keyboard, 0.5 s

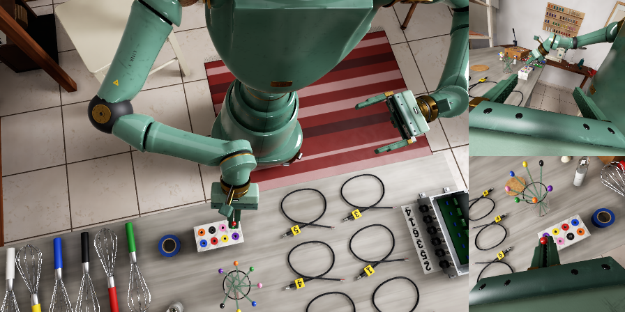R 13 826 41, -1 79 -62, -100 0 3, 3. L 351 726 268, -95 7 -31, -32 -3 95, 110. Camera 956, 2 97 26, 100 -2 0

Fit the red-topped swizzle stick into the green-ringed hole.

R> a1 f2 s1 z17
